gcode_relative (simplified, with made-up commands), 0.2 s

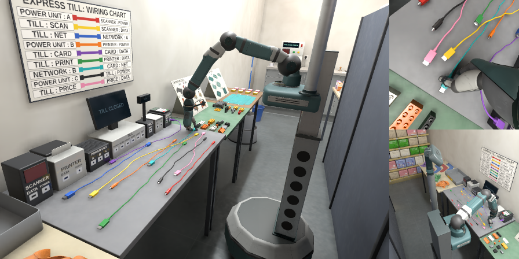R 553 109 808, -2 -60 -80, 3 80 -60, 0, tips 49 46 118, 21 47 120, 5 36 70. Base. Camera -40 1382 1343, 38 -85 -36, -90 -43 5

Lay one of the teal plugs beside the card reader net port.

G91 G1 X0.0 Y0.0 Z11.0
